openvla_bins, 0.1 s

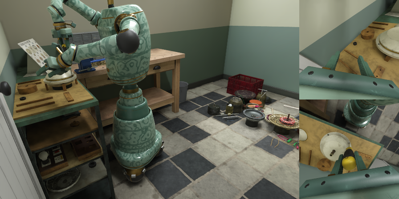R -497 -294 1091, 6 90 43, 92 12 -38, 32. L -522 -127 914, -85 41 32, 36 1 93, 56. Base. Camera 1237, -5 -91 -42

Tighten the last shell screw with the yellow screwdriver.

128 126 127 129 149 138 0 128 128 128 128 128 128 129 128 128 128
